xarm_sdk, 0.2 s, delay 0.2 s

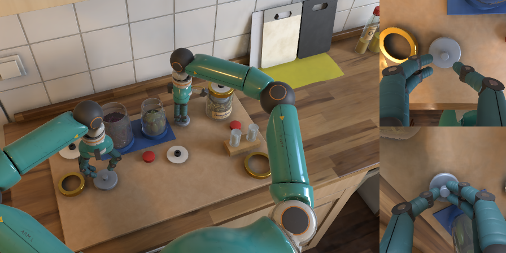R 615 -150 43, -2 0 -100, -89 46 2, 9, tips 0 -12 146, 12 14 147, -12 14 146. L 470 155 80, 0 2 -100, -7 -100 -2, 31, tips 0 25 145, 12 -23 147, -12 -23 147. Base. Camera -185 160 1021, 59 -25 -77, -37 -93 2
right.set_servo_cartesian([615.2, -149.5, 42.8, 178.7, -0.4, -117.7])
right.set_gripper_position(62)
right.move_thumb(0.0, -12.5, 145.9)
right.move_index(11.5, 13.6, 146.9)
right.move_middle(-11.5, 14.1, 146.5)
left.set_servo_cartesian([470.0, 155.0, 80.4, -178.8, 0.2, -4.1])
left.set_gripper_position(211)
left.move_thumb(0.0, 25.0, 145.2)
left.move_index(11.5, -23.4, 146.8)
left.move_middle(-11.5, -23.4, 146.8)
base.move(0.0, 0.0, 0.0)

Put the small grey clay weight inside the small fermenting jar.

right.set_servo_cartesian([615.8, -144.1, 98.7, 178.7, -0.3, -117.7])
right.set_gripper_position(0)
right.move_thumb(0.0, -8.7, 144.7)
right.move_index(11.5, 10.2, 145.9)
right.move_middle(-11.5, 11.1, 145.6)
left.set_servo_cartesian([470.0, 155.1, 80.5, -178.8, 0.1, -4.1])
left.set_gripper_position(208)
left.move_thumb(0.0, 24.7, 145.1)
left.move_index(11.5, -23.1, 146.2)
left.move_middle(-11.5, -23.3, 146.0)
